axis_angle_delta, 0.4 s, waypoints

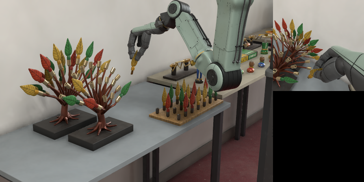R 521 -159 306, 23 11 -97, 96 -18 21, 0, tips 20 48 149, 31 67 150, 8 65 151, -14 52 68. Camera -335 1429 780, 45 -83 -33, -88 -47 -1

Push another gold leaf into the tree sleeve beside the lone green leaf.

position: 1.3 8.9 -0.2; rotation: 0.91 0.40 0.12 9.8; thumb: 0.1 1.2 -0.4; index: -0.1 -0.6 -0.2; middle: 0.0 -0.6 -0.3; ring: 0.0 0.0 0.0
